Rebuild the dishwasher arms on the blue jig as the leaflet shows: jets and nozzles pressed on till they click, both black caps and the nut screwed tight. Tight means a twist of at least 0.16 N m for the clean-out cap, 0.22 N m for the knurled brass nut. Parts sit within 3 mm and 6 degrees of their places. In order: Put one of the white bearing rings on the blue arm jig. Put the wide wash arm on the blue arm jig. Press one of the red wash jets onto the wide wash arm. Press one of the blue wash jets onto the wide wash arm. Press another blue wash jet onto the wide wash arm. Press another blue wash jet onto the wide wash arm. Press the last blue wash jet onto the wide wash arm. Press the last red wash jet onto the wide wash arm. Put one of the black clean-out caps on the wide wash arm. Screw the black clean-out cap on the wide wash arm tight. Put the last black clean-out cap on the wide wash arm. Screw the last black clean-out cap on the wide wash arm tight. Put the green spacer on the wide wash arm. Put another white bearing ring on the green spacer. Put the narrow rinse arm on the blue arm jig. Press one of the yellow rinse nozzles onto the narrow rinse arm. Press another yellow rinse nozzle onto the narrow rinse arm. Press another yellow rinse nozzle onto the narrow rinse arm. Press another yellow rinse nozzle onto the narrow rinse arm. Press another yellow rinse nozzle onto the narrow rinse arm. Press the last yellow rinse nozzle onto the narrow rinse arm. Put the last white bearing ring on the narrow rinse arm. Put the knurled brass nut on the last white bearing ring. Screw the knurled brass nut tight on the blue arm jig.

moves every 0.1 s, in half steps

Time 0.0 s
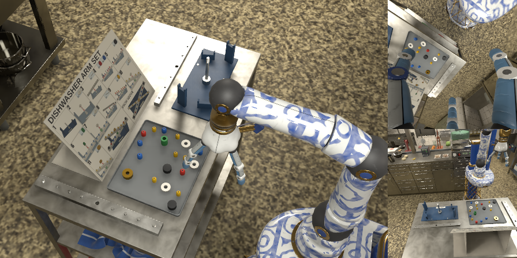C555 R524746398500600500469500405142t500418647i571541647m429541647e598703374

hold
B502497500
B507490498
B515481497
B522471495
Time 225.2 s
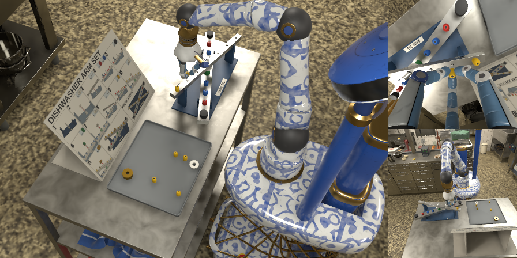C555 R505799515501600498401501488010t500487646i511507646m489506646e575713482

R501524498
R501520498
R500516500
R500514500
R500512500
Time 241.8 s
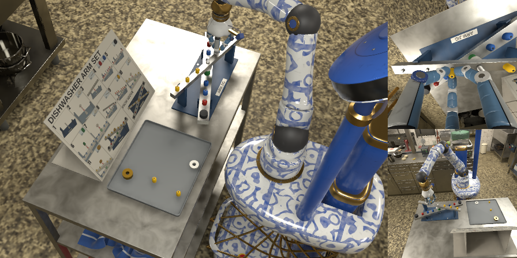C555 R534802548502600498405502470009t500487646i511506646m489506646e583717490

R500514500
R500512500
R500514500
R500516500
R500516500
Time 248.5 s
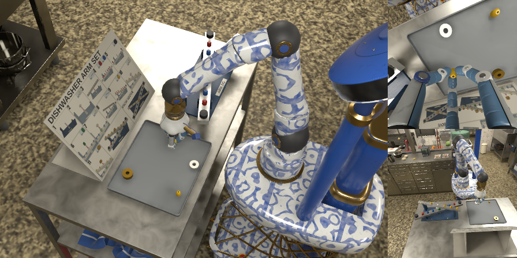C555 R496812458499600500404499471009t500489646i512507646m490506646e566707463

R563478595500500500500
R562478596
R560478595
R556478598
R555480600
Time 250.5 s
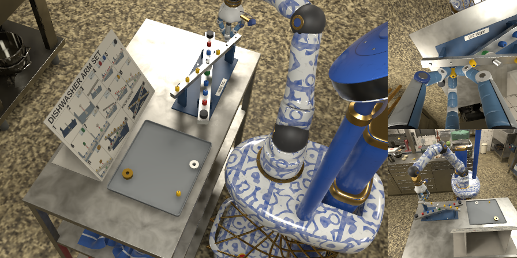C555 R543794559499600499404499471009t500489646i512507646m490506646e587718492

hold
hold
hold
R501506498499500497500
R501514498497500494500
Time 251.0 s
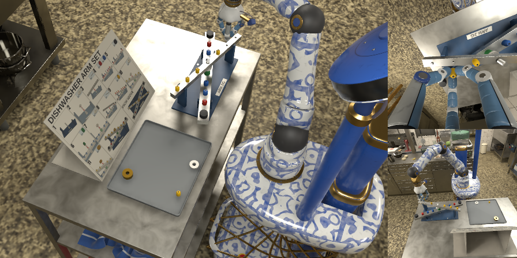C555 R543795560500600500404500471009t500489646i512507646m490506646e587719493

R499522497497500494500
R498526499
R499524497
R501522498
R500518500
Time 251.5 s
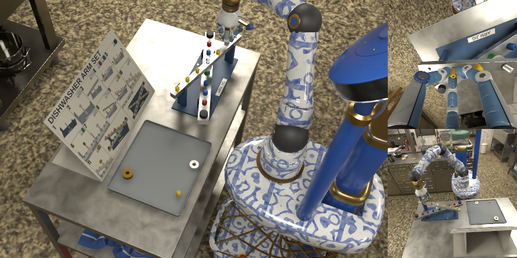C555 R543802559503600498404502471009t500489646i512507646m490506646e586720495

R499514502
R500512500
R500514500
R500516500
R500516500
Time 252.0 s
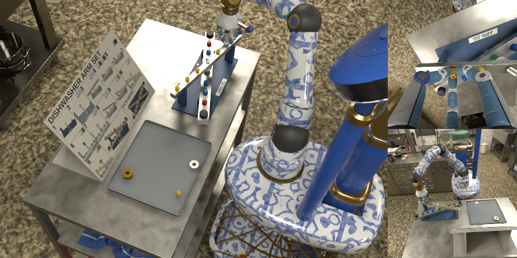C555 R543804559503600498404502471009t500489646i512507646m490506646e586721496

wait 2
R500506500t501511494i484491490m514492491
R500502500t500504498i494497497m505497497
Rt500499500i501500500m499500500
R500496500t500499500i501500500m499501500
R500480500t500498500i501501500m499501500
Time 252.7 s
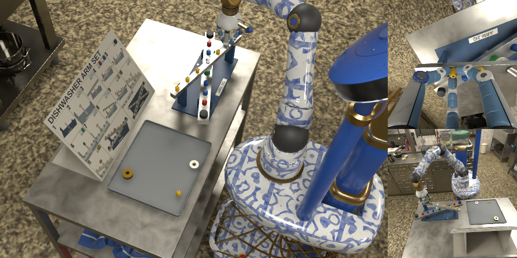C555 R543804559503600498404502471013t500487647i514508647m488508647e586721496

R499462495t500498500i502501500m499501500
R495454481t500494500i504503500m496502500
R490460466t500494500i504502500m495502500
R484472449t500495500i502501500
R478484434m497501500
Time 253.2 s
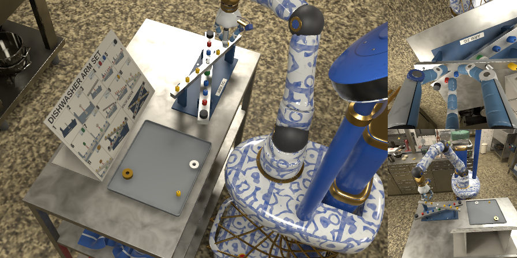C555 R541795551503600499404502471024t500480646i518510647m483510646e585716489

R473494415
R469504403e493468436
R467512395499500502500e491470432
R467518395
R466522392
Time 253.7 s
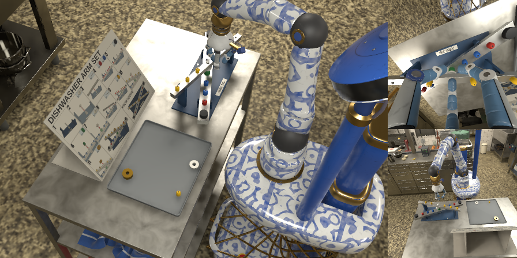C555 R532798525503600499404502471025t500480646i518510647m482510646e582707471

R464522391
R466522392499500502500
R466524392
R466524392
R464522391
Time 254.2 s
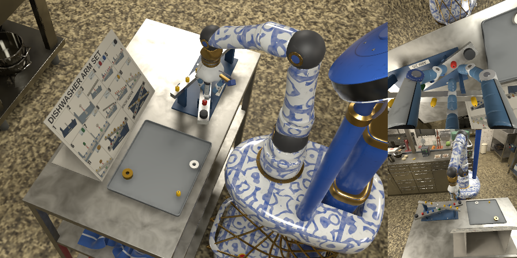C555 R523804496502600500404502471025t500480646i518510647m482510646e576703451

R464522391
R464522391499500502500e488500445
R463524393e492502451
R464524391e496502467
R464524391
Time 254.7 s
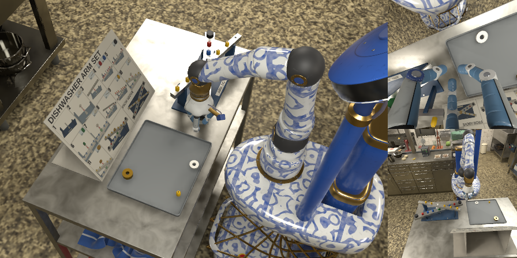C555 R514810468502600501404502471025t500480646i518510647m482510646e574704438

R465522394
R466520399
R467518406498500503500
R465522405
R465526394
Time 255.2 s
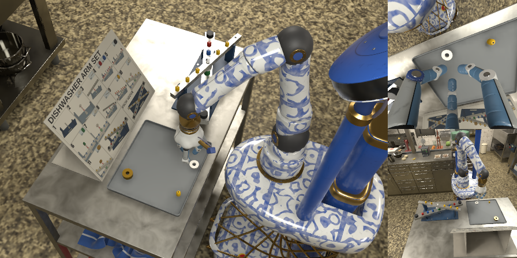C555 R505816442501600501404501471025t500480646i518510647m482510646e570705456

R465530394
R465532394
R471532411
R480530440
R490522469
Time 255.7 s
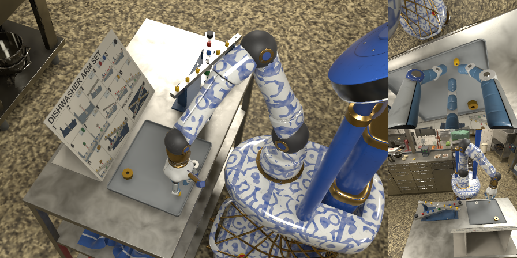C555 R498825420501600500404501471025t500480646i518510647m482510646e549712459

R495508488
R499500497
hold
hold
R499506497e493504505
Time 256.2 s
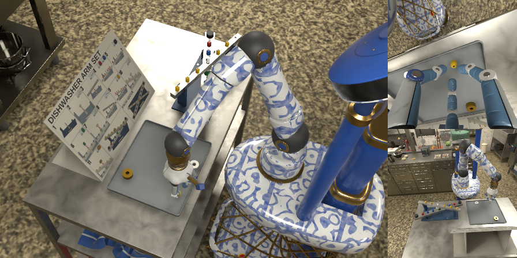C555 R497825419500600500404500471025t500480646i518510647m482510646e547712459

R500516496e484510504
R501526494e480512502
R500530496e478512499
R501526498t500505500i496498500m504498500e479510500
R500522500
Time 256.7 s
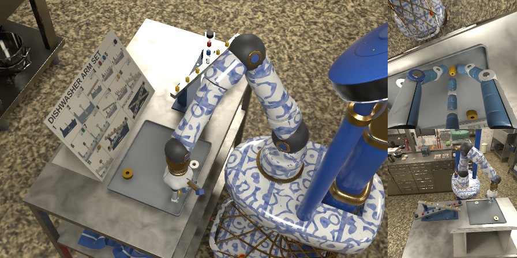C555 R497832418500600500404500471021t500482647i516509647m484509646e542715460

R500514500t500505500i496498500m504498500
Rt500505500i495498500m504498500
Rt500505500i496498500m504498500
Rt500505500i495497500m504498500
Rt500503498i495497497m504497497
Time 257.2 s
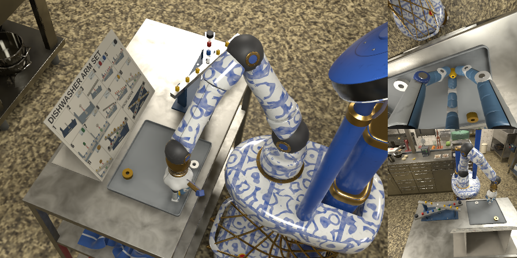C555 R497833418500600500404500471012t500488647i512507648m487507647e541716460

Rt500509495i487492492m512493493
Rt500514491i481489486m519489487
R502490504t500516491i480488486m520489487
R504472509i481489487
R510460527t500514492
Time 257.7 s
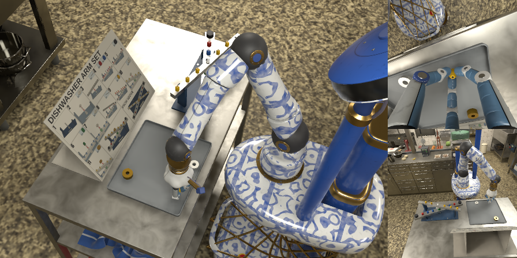C555 R498829420500600500404500471009t500489646i511507646m488506646e543714460

R516456551
R524458574
R531462590
R536468597e589472490
R535470602e583476472
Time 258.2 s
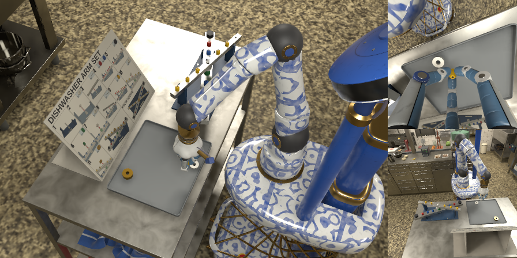C555 R506820441500600500404500471009t500489646i511507646m488506646e564707460

R535474602e569478429
R537478603e542484381
R537478603e519494388
R535476602502500501500e507500437
R534476604e505500480
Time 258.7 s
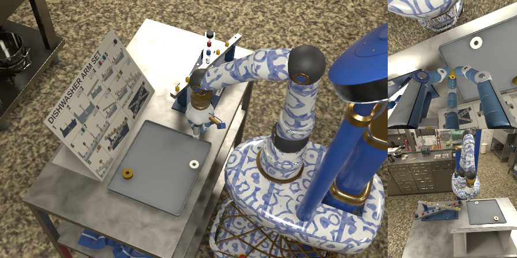C555 R515813468499600499404499471009t500489646i511507646m488506646e575704439

R538476606
R538476606
R537478603
R537478603
R536478605
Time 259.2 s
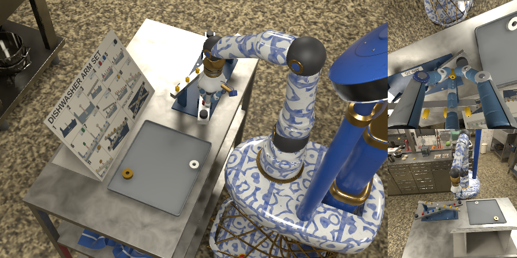C555 R524808492499600499404499471009t500489646i511507646m488506646e576703445

R536478605
R536478605m520491488
R536478605
R536480605
R536480605e523516571
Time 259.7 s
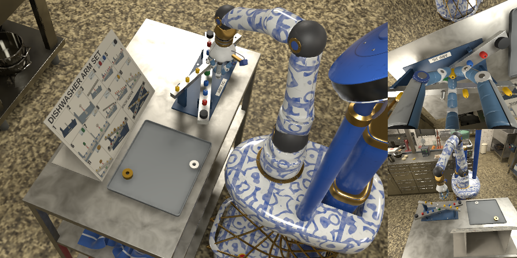C555 R534802519499600499404499471009t500489646i511507646m488507646e579705462

R536480605e525520572
R536480605e523522571
R534480604
R533480605
R534482604
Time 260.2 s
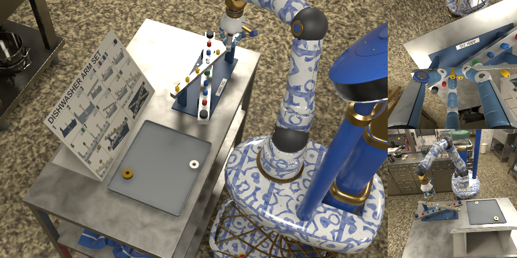C555 R545795549499600499404499471009t500489646i511507646m488507646e585711481

R535486602
R534490601
R528498583
R516508556
R509512528
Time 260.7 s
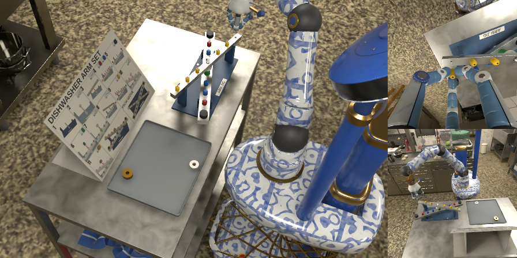C555 R552794570499600499404499471009t500489646i511507646m488507646e586721497

R503506511503498499500
hold
R498500499
hold
hold
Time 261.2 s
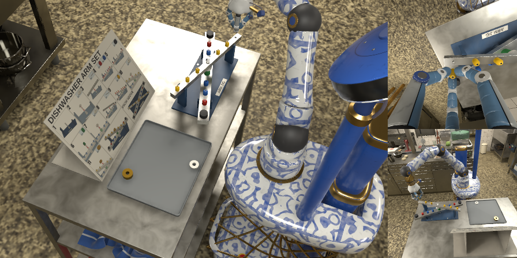C555 R552795570500600500405500470009t500489646i511507646m488507646e586722497

R499508497499500497500
R501518494500500496500
R500524496
R500526496
R499524497
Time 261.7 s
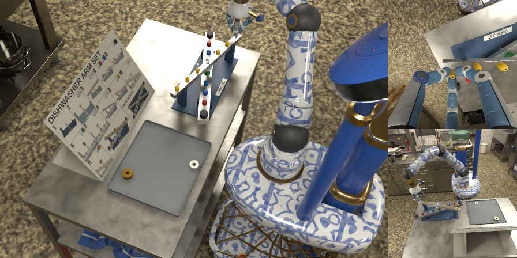C555 R552800569502600500405502470009t500489646i511507646m488507646e586722498

R500522500
R500516500
R500514500
R500512500e505506507
R500514500498500499500e507508509
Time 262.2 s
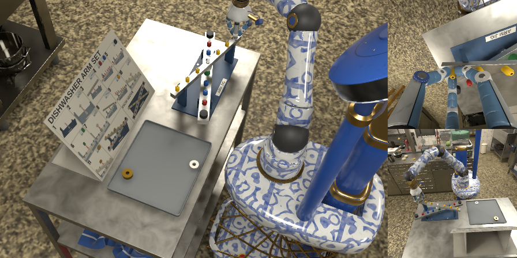C555 R552803569502600500404502470009t500489646i511507646m489507646e586723499

R500516500
R500516500
R500514500
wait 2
R500506500t500507497i490495495m510495495
R500504500t500500501i499500500m500500501
R500502500t500499500i501500500m499500500
R498496499i499500500m501500500
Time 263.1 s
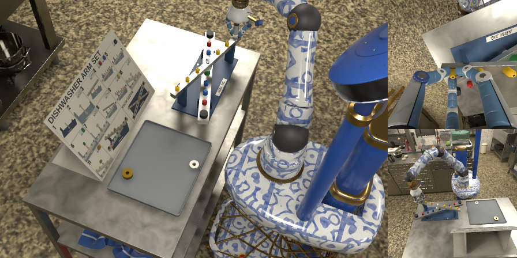C555 R552805569502600500404502470012t500488646i512508646m487507647e587724499

R499480497t500500499i500500499m500500499
R499462495t500499499i501500499m499501499
R497454482t500492499i506503499m494504499
R494460466500498500500t500485500i512507500m488507500
R491472448500496500500t500485501i512507501m489506501
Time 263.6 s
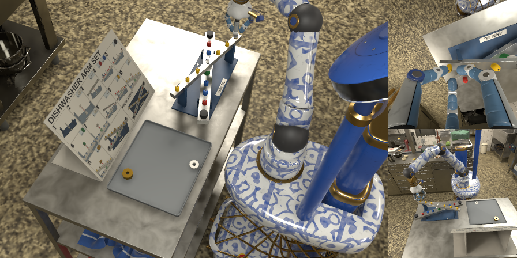C555 R552798567502600500405502470021t500482645i516509645m484510646e586720495

R488484433500496500500t500491501
R487496416500494500500
R484506405497494501500m498501500
R483514398497494501500
R481518394497492501500
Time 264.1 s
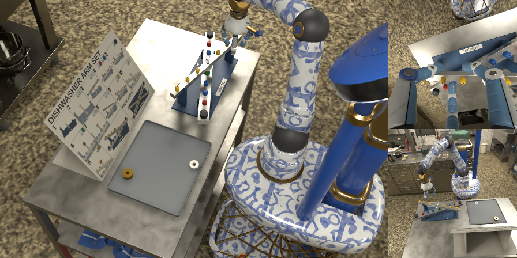C555 R547796543502600500406502465044t500470646i526515646m474515646e585709476

R479522390499490502500
R478524392499490502500
R477526394497492501500
R472526393497490501500
R468524396497490501500
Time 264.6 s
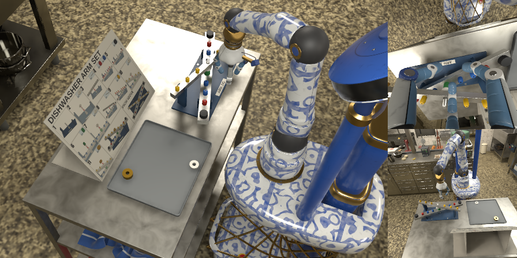C555 R541803515501600501410501457044t500470646i526515646m474515646e579703453

R466524396497490501500
R463524397497490501500e477502424
R460524398499490502500
R456526398499490502500
R453526398497490501500
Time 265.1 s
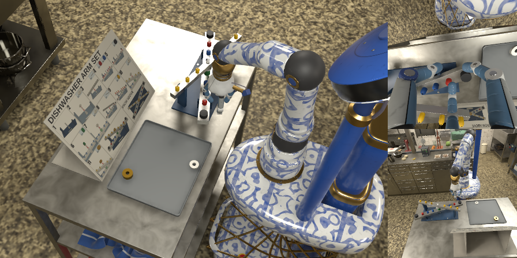C555 R531810488501600501414501449044t500470646i526515646m474515646e574704433

R451524402497492501500e500504468
R448524402496492502500e498504476
R446526401496490502500e499502490
R446528401498490503500e495500504
R449528405499492502500e487498514
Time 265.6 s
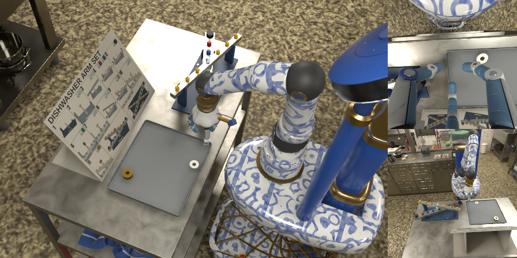C555 R518817462501600501418501443044t500470646i526515646m474515646e573705427

R450530411496494502500e473502503
R459530432496496502500e467508485
R472528456498496503500
R487516479
hold
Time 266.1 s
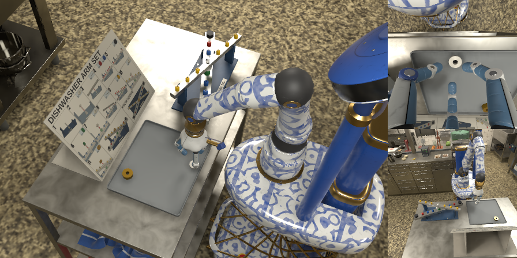C555 R510825447500600501420501440044t500470646i526515646m474515646e566707424

hold
R498498499
hold
hold
R502504497
R503510495
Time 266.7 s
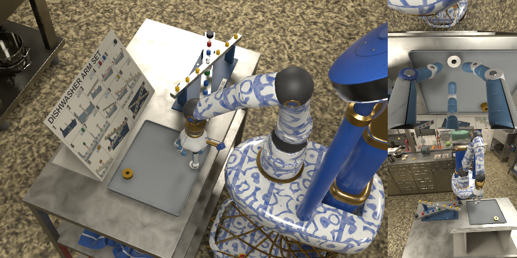C555 R510825447500600500420500440044t500470646i526515646m474515646e566707424

R503516495
R503518495
R500524496
R501530498
R500528500
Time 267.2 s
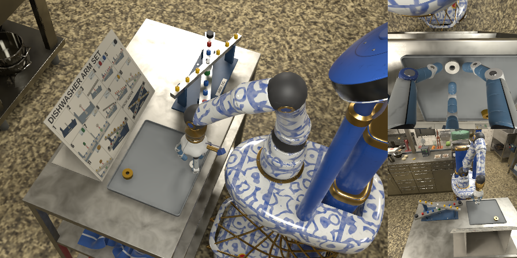C555 R510831446500600500420500440044t500470646i526515646m474515646e561709421

R500520500
R500512500
R500508500
hold
hold
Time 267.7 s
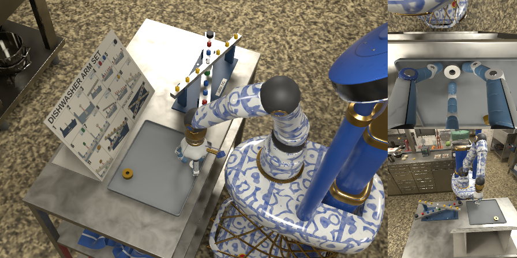C555 R510834445500600500420500440044t500470646i526515646m474515646e558710420

hold
R500502500t500502500i498499500m502499500
Rt500504500i496498500m504498500
hold
Rt500504500i497498500m504498500
Rt500504500i497498500m504498500
Rt500504500i497498500m504498500
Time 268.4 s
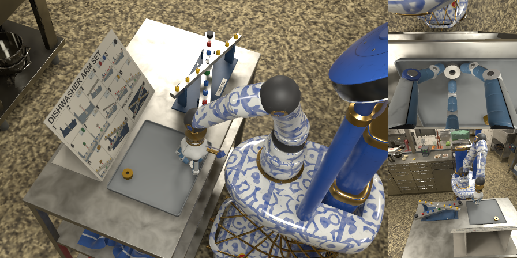C555 R510834446500600500420500440034t500475646i522513646m479512646e558710420

Rt500504500i497498500m504498500
Rt500504500i497498500m504498500
Rt500504500i497498500m504498500
Rt500499500i501500500m504498500
Rt500502499i497498499m503498499
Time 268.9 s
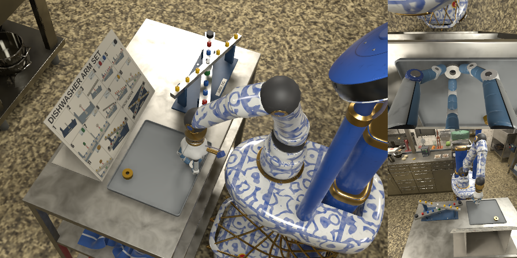C555 R510834446500600500420500440028t500478646i520511646m483510647e558710420

Rt500506498i493496497m506496497
Rt500508497i490495496m507496496
Rm507496496
hold
R500502500t500506498i492495497
hold
R500500500
R500486504
R502468513
R504452533
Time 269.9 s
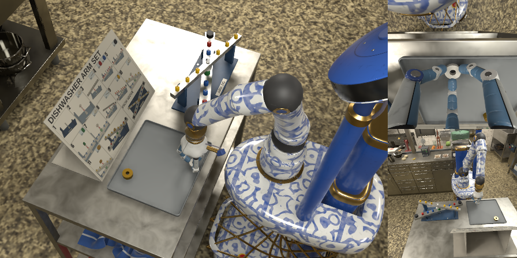C555 R510831447500600500420500440026t500479646i519511646m484509646e561709422

R508446553
R510446573
R512450586
R513452596501500498500
R514454599
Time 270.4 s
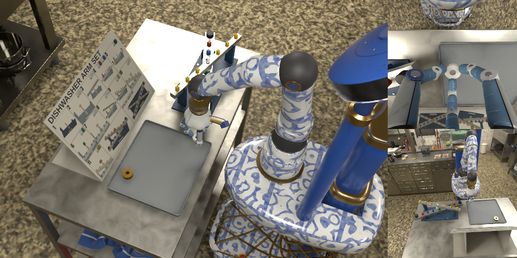C555 R513817466499600499420499440025t500479646i519511646m484509646e570704436

R514456599e510496538
R514458599e497500521
R514458599e486502513
R514458599e469504505
R513458600
